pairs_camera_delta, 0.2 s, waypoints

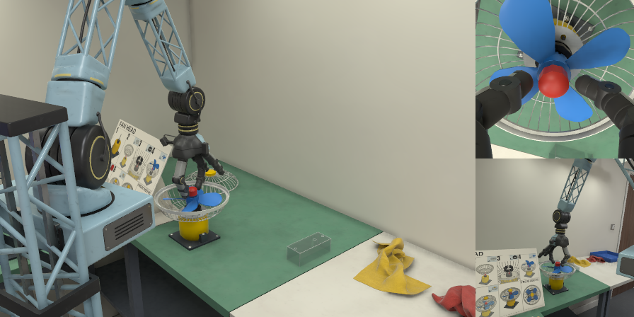R -142 88 1577, 2 94 35, 50 -31 81, 44, tips 0 -35 176, 30 125 157, 0 32 178, -30 125 157. Base. Camera 807, -2 -94 -35

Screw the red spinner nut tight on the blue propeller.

position x=+0 y=+0 z=-2 rotation rx=-0.3 ry=-24.3 rz=-8.8 grip=+1 thumb thumb_x=+0 thumb_y=+0 thumb_z=+0 index index_x=+0 index_y=-1 index_z=+0 middle middle_x=+0 middle_y=+0 middle_z=+0 ring ring_x=+0 ring_y=-1 ring_z=+0
